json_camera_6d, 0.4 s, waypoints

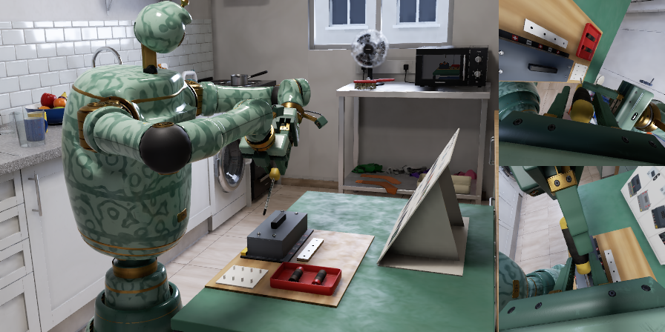R 64 7 1440, 28 55 78, 92 7 -38, 27. L 84 -19 1463, -18 85 -49, -16 -51 -84, 44. Base. Camera 568, -3 -97 -24
{"right": {"position": [0.064, 0.007, 1.440], "rotation": [0.269, -0.830, 0.488, 0.921, 0.073, -0.383], "gripper": 0.027}, "left": {"position": [0.084, -0.019, 1.463], "rotation": [0.971, 0.077, -0.227, -0.157, -0.513, -0.844], "gripper": 0.044}, "base": [0.000, 0.000, 0.000]}

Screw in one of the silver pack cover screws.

{"right": {"position": [0.064, 0.007, 1.440], "rotation": [0.268, -0.831, 0.488, 0.920, 0.072, -0.384], "gripper": 0.000}, "left": {"position": [0.074, -0.017, 1.464], "rotation": [0.931, 0.062, -0.361, -0.278, -0.522, -0.806], "gripper": 0.044}, "base": [0.000, 0.000, 0.000]}
